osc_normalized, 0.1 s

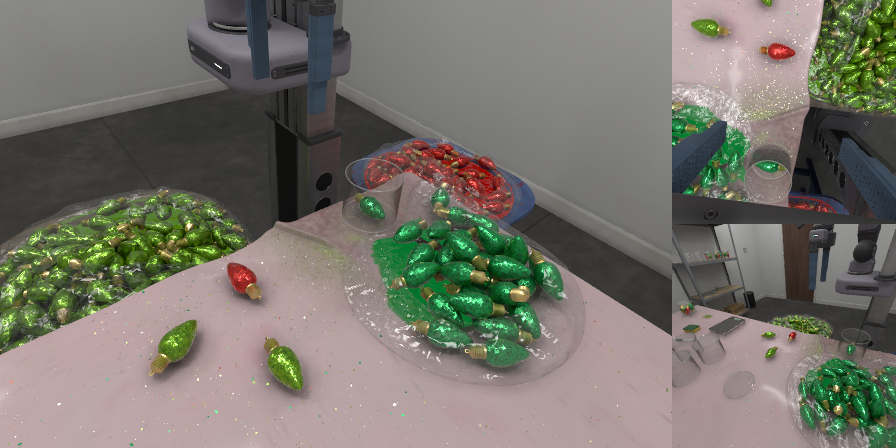R 184 367 315, 0 0 -100, 0 -100 0, 128. Camera 485 831 535, -51 -57 -65, -78 62 6

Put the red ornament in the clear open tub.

[0.000, 0.001, 0.000, 0.000, 0.000, -0.001, -0.37]
